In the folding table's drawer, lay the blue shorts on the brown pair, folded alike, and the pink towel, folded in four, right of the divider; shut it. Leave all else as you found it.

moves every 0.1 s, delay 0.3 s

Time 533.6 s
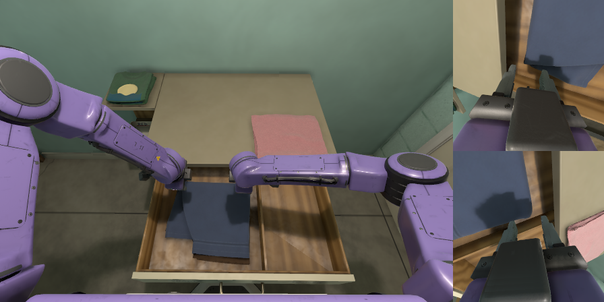C555 R513669336502595531506469595052e590593299 L461669339502595531495531405052e430540301 E500555

R499476493e504489501 L500477493
hold
hold
hold
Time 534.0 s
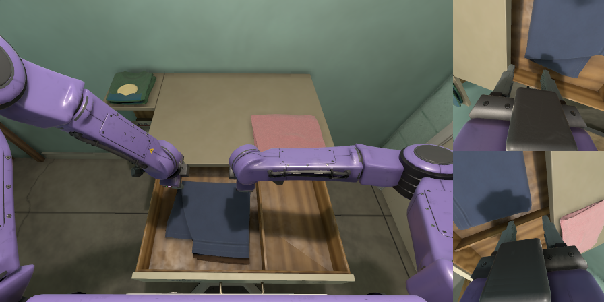C555 R513657332502595531506469595056e593587300 L461657335502595531495531405057e430529295 E500555

hold
hold
R489495503499505502503 L493494511498506502503e498497498
R477491508498509504504 L486488524496512503505e478502498
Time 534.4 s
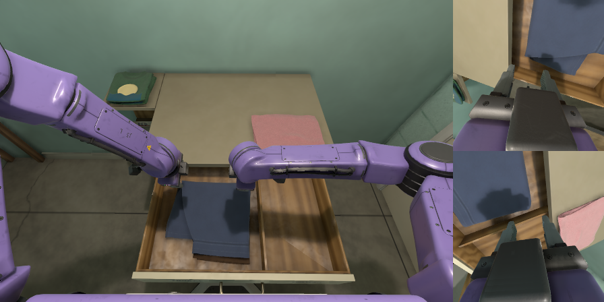C555 R513656332502595531506469595056e593587300 L461656335502595530495530405057e431528294 E500555

R468487512497513505500 L480484536495517503500
R464487513496513506500 L477484538493519503503
R463486513496514506500e470496511 L475484537493520503500
R464486513497514507505e471498509 L476482536493520503500
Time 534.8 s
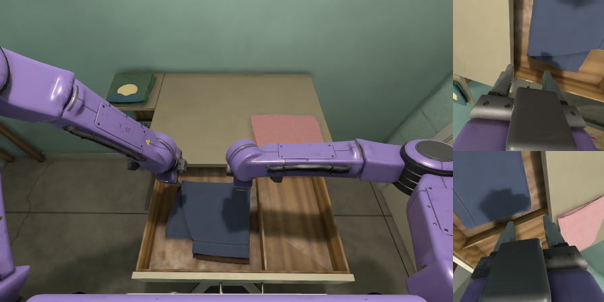C555 R508654334501596530513471595060e587586303 L458653340502596528487528405062e424529294 E500555

R466485512497514507500e470498508 L477482536493519503500
R466486512497514507500e470497507 L478482536493519503505
R465485512497514506500e469496506 L477483537493519503500
R464486513497514506504e467496505 L477483537494519503503
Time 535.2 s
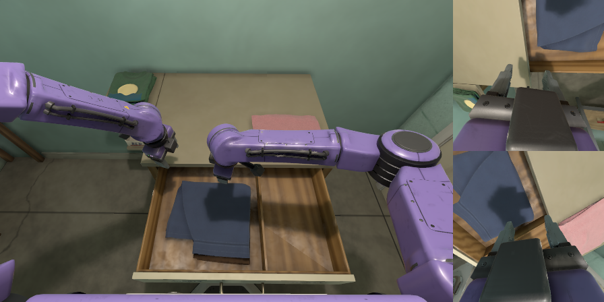C555 R496649338499597525531476592065e577585306 L451648353504598519464519409065e408539294 E500555

R464485513497514506500e467494504 L476482537494519503500
R465486513497514507500e469495502 L477482537494519504500
R466486512497514507500e468496501 L477482537494520504500
R465486512497514507504e468496499 L478483536494519504500
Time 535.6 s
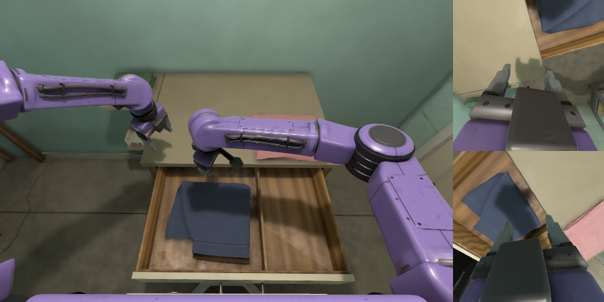C555 R484644342496598522548483586069e565583308 L442641365504599509444510418073e405547296 E500555

R465486512497514507500e467497498 L484488526496513502500
R464486513498514507500 L491493514498507501503
R464485513498514507500
R466485511498513506500
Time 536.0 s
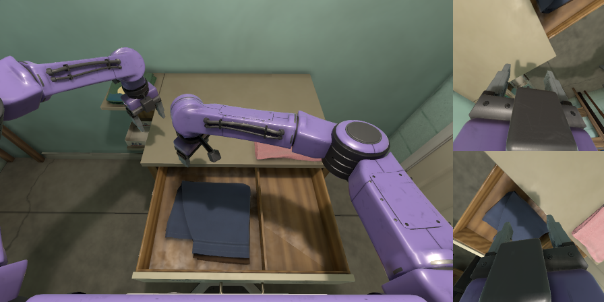C555 R471639347491598519563491577073e553582308 L434635378501600501426501433073e411555302 E500555

R476489508498509505500
R488495504499505503503
hold
R500499501 L501500500
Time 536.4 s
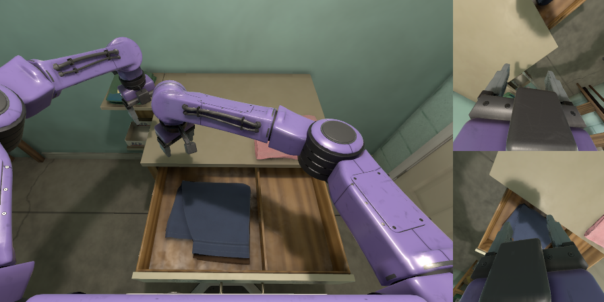C555 R459634351487598517575498566073e542579306 L433634380500600500423500436076e412556302 E500555

hold
hold
hold
hold
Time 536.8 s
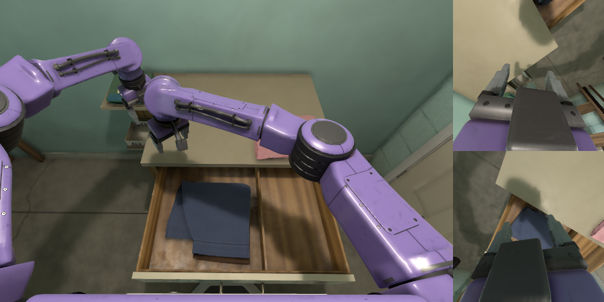C555 R457634352486598517577500564076e541579306 L433634380500600500423500436076e412555302 E500555

hold
hold
B501500495
B503500484
B507500470
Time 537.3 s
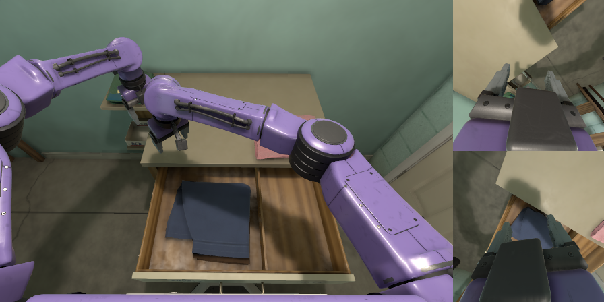C555 R457634352486597517577500564076e541579306 L433634380500600500423500436076e412555302 E500555

R503501502 L503500502 B510500458
B512499447
L503501502 B514499437
L502500500 B516499430
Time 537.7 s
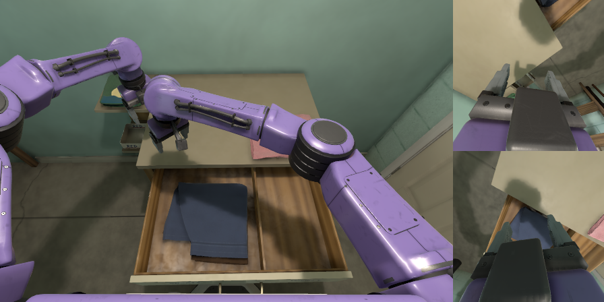C555 R457633352486597517577500564076e543579306 L433634380501600500423501436076e414556305 E500555

R501499499 B517499426
B518499422
L501500500 B518499420
B518499420
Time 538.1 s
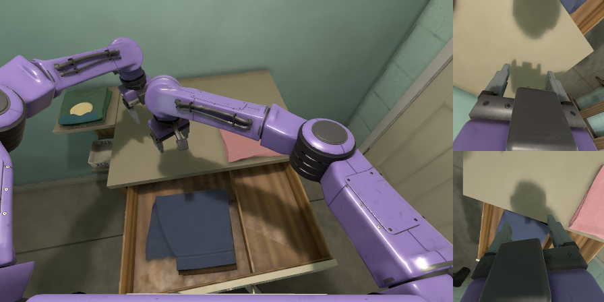C555 R458634352486597517577500564076e544579306 L433634380500600500423500436076e415556306 E500555

B518499423
R501499499 B517499429
L500499499 B515499437
B512499446
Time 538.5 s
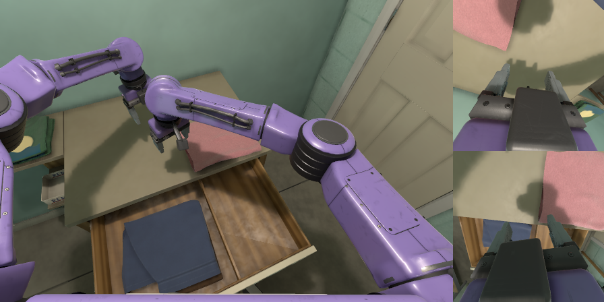C555 R458634352486598517577500564076e544579305 L434634380500600500423500436076e415556305 E500555

B510499456
R499499498 L499499498 B507499468
L498499498 B505500481
R498500499
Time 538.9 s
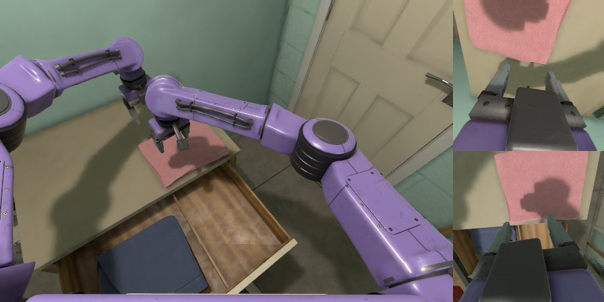C555 R458634352485597517577500564076e542579305 L433634380500600500423500436076e414556304 E500555

R497500499 L497499499
hold
hold
hold
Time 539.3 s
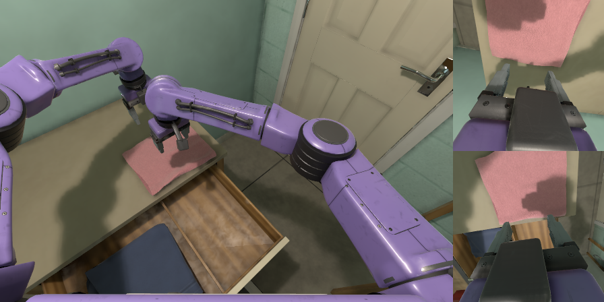C555 R457634352485597517577500564076e541579306 L433634380500600500423500436076e412555302 E500555

L501500500
hold
hold
hold
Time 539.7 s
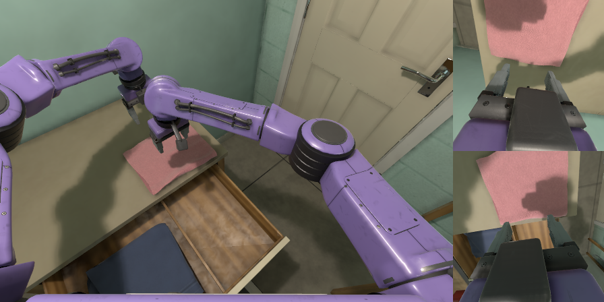C555 R457634352486597517577500564076e541579306 L433634380500600500423500436076e412556302 E500555

hold
hold
R500501500 L500501500
R500505500e500506500 L500505500e500506500
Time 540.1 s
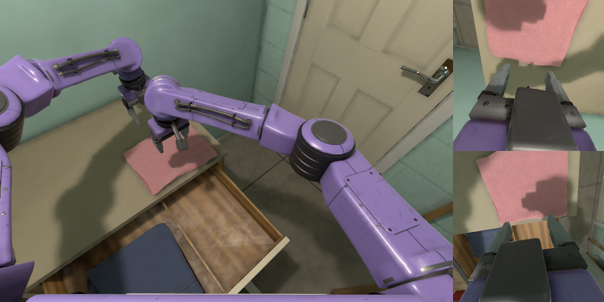C555 R457634352486597517577500564076e541579306 L433634380500600500423500436076e412555302 E500555

R500513500e500514500 L500513500e500514500
R500523500e500522500 L500523500e500522500
R500530500e500526500 L500530500e501527501
R500533500e500528500 L500532500e501529501
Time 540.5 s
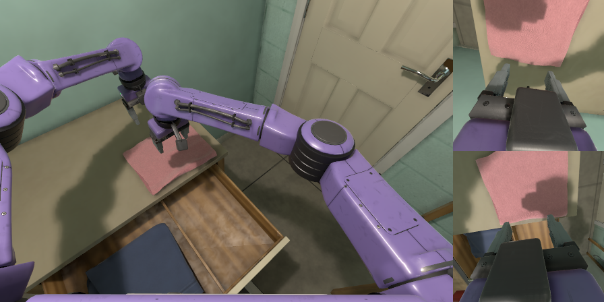C555 R457634352486597517577500564076e541578306 L433634380500600500423500436076e412555303 E500555

R500530500e500529500 L500530500e500529500
R500528500e500529500 L500528500e500528500
R500526499e500528500 L500527500e500527500
R501526499e500526500 L501525500e500526500
